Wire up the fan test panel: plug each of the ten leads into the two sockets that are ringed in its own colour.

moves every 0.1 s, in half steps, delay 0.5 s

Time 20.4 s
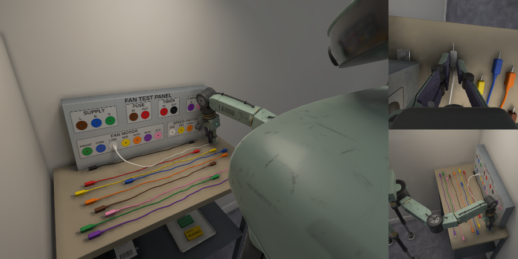C527 R533629467523596517561500421012e577576388

R454466475500450500500e512476489
R441476469500440500500e511486493
R439480470500440500500e511492493
R437482469500438500500
R439482468500438500500
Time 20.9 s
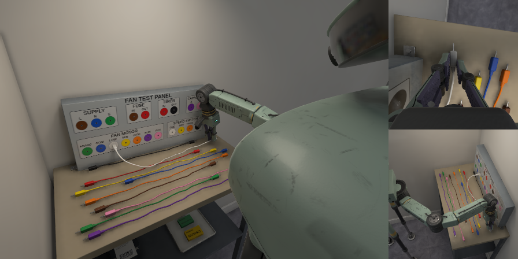C527 R532625466523596518564500423012e577574388

R437482467500436500500
R437482467500436500500e500500500
R439482468500438500500e497500501
R439482468499440502500e495502502
R439484468499440502500e492502504
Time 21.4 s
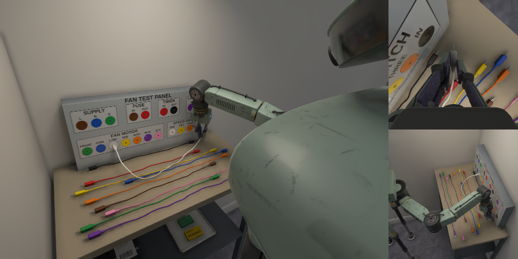C527 R515617458510595528595500469012e580570386

R439484468500440500500
R449490471500454500500
R461498478500472500500
R478500490500486500500
R492500497
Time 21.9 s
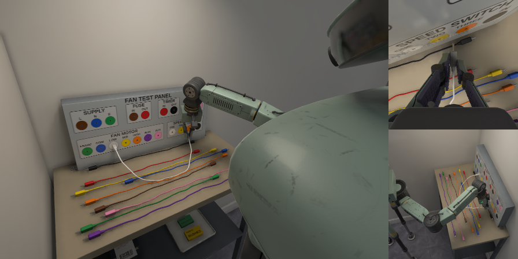C527 R499613450492595529597500526012e580571386

hold
hold
hold
hold
R499500504
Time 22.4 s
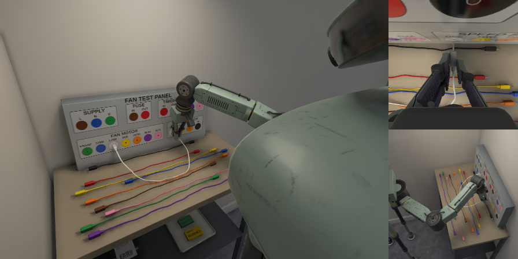C527 R489611444484595526584499554012e577572387

R497500508
R495500509
R495500509
R495500509
R495500509
R495500509
R494502511502500501500
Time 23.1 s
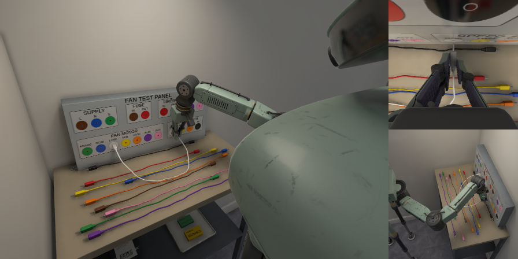C527 R489611445484595526584499554012e576572388

R494502511503500503500
R492502510505500504500
R491504514505500504500
R490504516505500504500
R490504518507500505500
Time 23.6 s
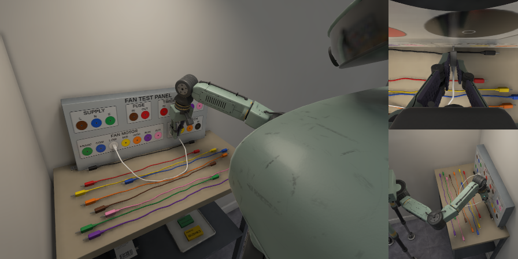C527 R487611447484595525584499554012e574572389

R490504518509500505500
R490504516
hold
R494504511502500501500
R495502507498500499500
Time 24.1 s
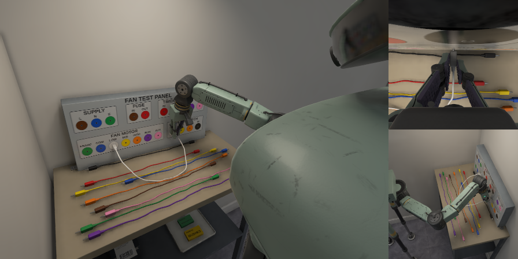C527 R487611448483595527584500554012e574573389

R499500502496500499500e494488500
R500500500496500499500e494488500
Re496494501
hold
hold
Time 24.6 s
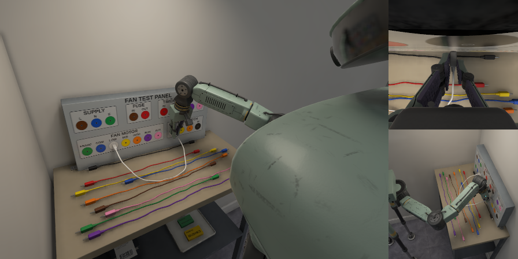C527 R486611449483594528584500554012e574573389

R501502498500500500510
hold
hold
hold
hold
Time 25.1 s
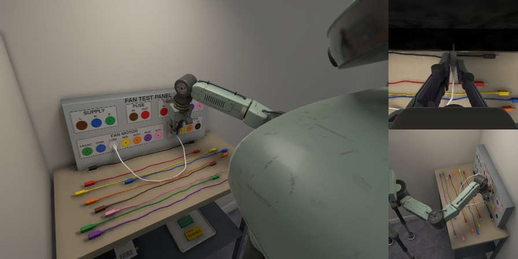C527 R486611449484595526584500554012e573572389

hold
R498488499500498500500
R495470496500496500500
R483462481500488500500
R463470460499478497500
R441484439501464498500
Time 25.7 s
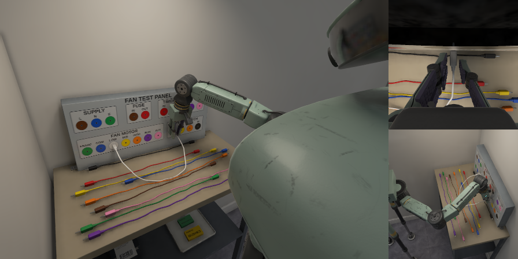C527 R486611448484595526584500554022e573572389

R422494420500452500500e474500508
R417502411500446500500e467502510
R412500406500444500500e457506513
R411502405498444499500e449512514
R416502409498446499500e443506512
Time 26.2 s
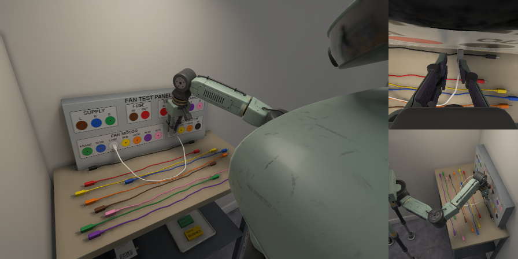C527 R483605444482595524579500561022e571570389

R414504406497444501500e439510510
R416504409499444502500e435512509
R414510408499444502500e425514508
R414516408500444500500e422516504
R417528411500446500500e419520501
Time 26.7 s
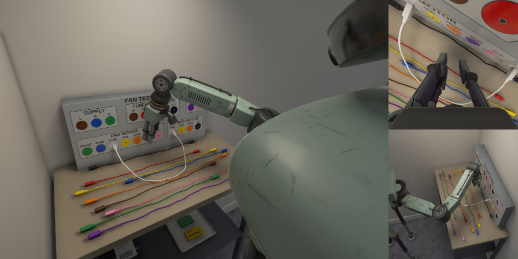C527 R461604422474596513542499591022e561571392

R419540412500444500500e414526497
R424548416500446500500e417534494
R432552423499450502500e427534491
R443550438499458502500e442530490
R463546460500472500500e458522492
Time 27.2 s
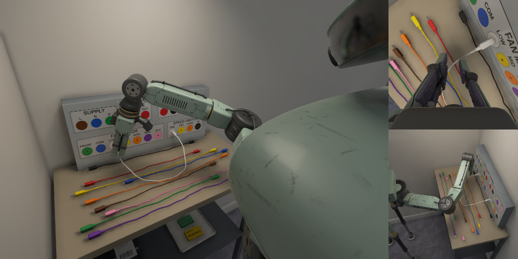C527 R438606397471596498492499600022e542574394

R483530481500486500500
R496514494
hold
hold
hold
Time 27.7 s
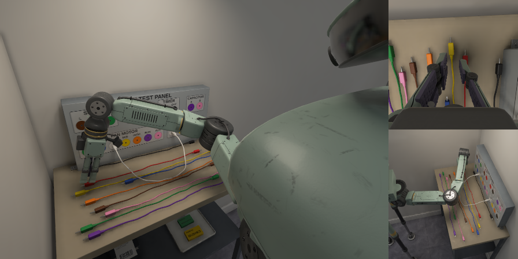C527 R419619376475596485448500585022e522581392

R497514501500504500500
R497526501500506500500
R500530500
R500522500
R500516500
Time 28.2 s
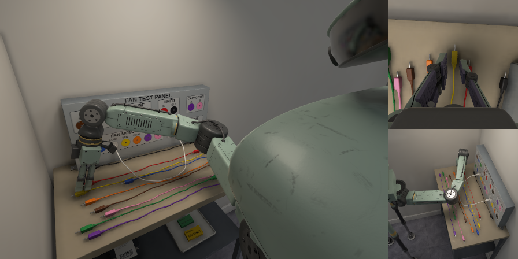C527 R417623374476596484443500582022e519583392

R500510500
hold
hold
R500502500500500500478
hold
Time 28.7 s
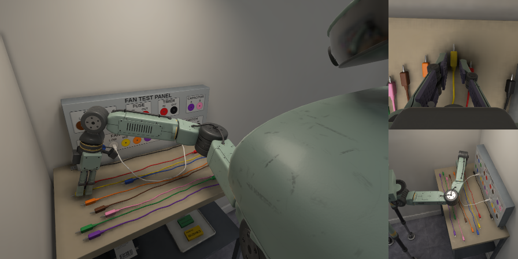C527 R416628374476596484445500583022e520586392

hold
hold
hold
hold
hold
hold
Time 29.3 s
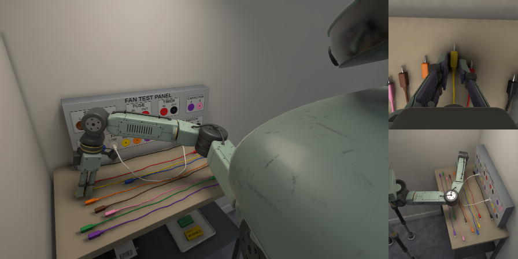C527 R417629374476596484445500583017e520587392

R500476500
R501452503500504500500
R509434516500520500500e513460500
R519434530500538500500e525454502
R527446543500552500500e537460504
